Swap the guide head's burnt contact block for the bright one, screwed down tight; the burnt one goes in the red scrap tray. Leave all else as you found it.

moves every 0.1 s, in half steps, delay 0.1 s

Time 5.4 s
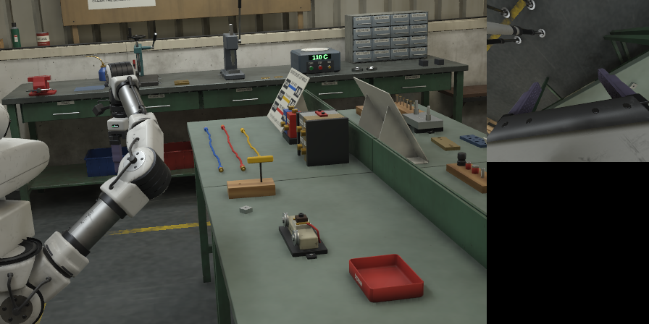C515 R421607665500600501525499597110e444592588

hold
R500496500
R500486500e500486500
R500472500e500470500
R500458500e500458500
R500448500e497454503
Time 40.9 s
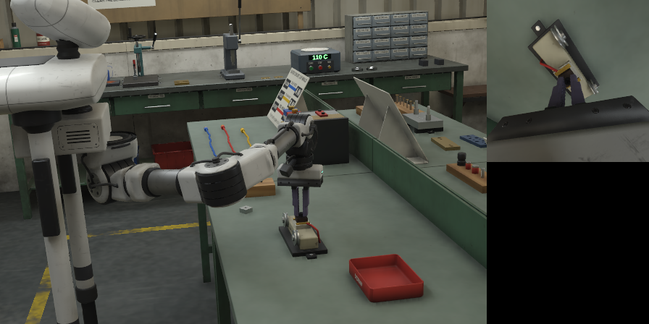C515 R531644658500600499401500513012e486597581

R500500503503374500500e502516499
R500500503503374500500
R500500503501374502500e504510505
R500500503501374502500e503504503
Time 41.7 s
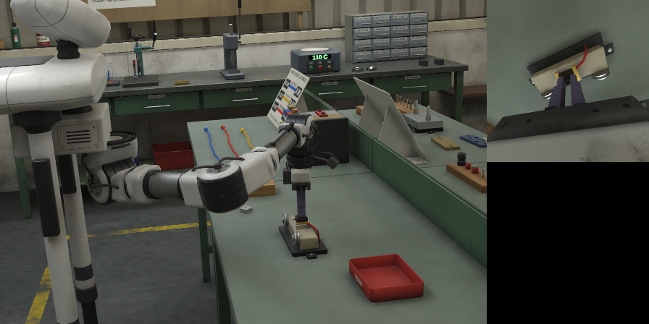C515 R531644658500600500496500400012e486600581

R498500501501384502514
R498500501501426502509
R498500501501480502500
R500500500500546500500e496492495
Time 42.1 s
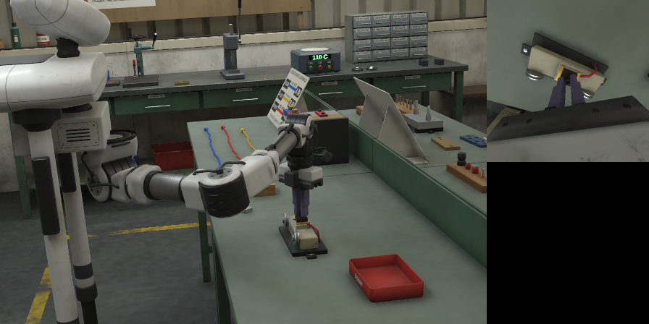C515 R531644658500600499571500430012e487602581

R500500500500596500500
R500500500500622500500e495480497
R500500500500626500500
R500500500499626498500e496482498
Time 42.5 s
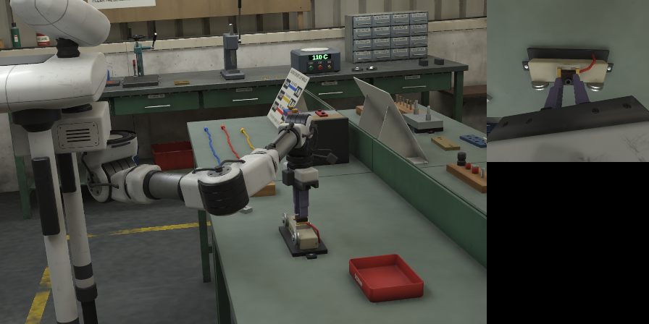C515 R531644658500600500539500408021e486600581

R500498500499626498500e497482500
R500500500500626500500e495480497
R500500500500626500500
R500500500498626501500e496474501
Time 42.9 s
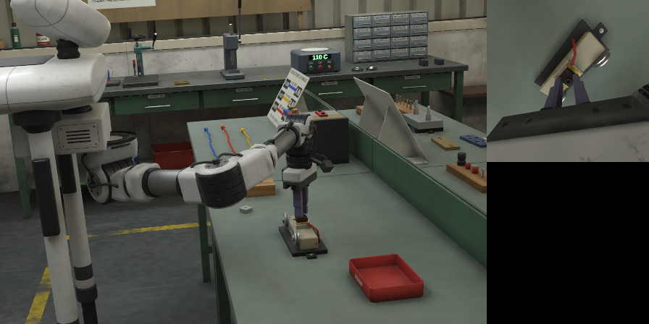C515 R531644658500600500444500417021e485597581

R500500500498626501500
R500500500499626498500e494476500
R500500500499626498500e494476500
R500500500500626500500
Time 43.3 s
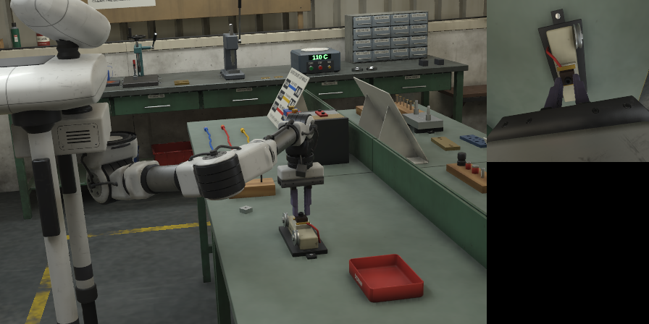C515 R531644658500600500400500491021e484592581

R500500500500626500500e494474502
R499500498498626501500
R500498500500626500500e492464506
R500500500500626500500
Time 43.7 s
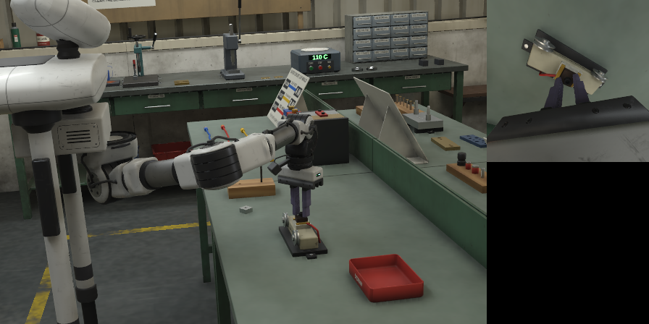C515 R531644658500600500430500572021e483587581

R502500499499626498500e492466506
R500500500500626500500e495482504
R500500500500626500500e500500500
R500500500500626500500
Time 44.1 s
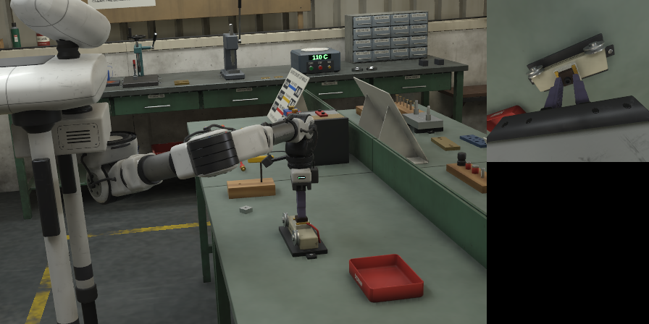C515 R531644658500600500511500599021e482581582

R500500500499626498500e500498500
R500500500497626500500e500498500
R500500500500626500500
R500500500500626500500e492472506
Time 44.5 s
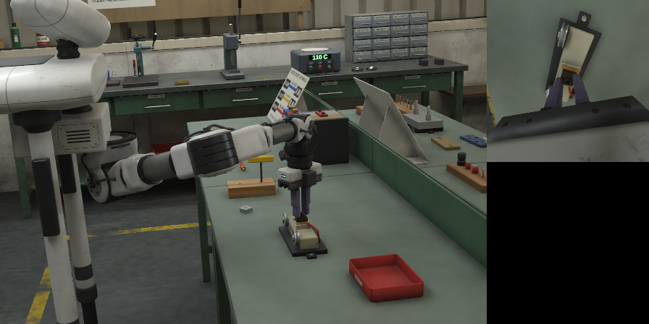C515 R531644658500600500578500563021e482581582

R500500500500616500486
R500498500500574500500
R500500500500528500500
hold
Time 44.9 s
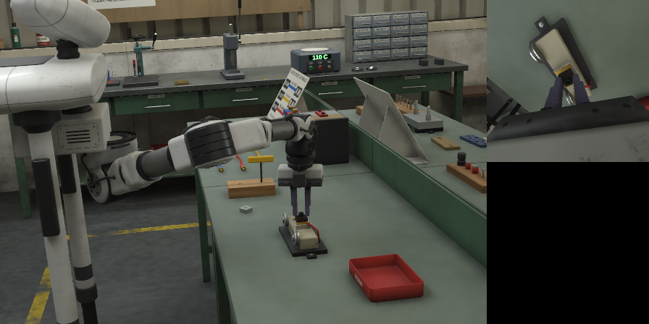C515 R531644659500600500598500482021e481576584

hold
hold
hold
hold
R500500500500450500500
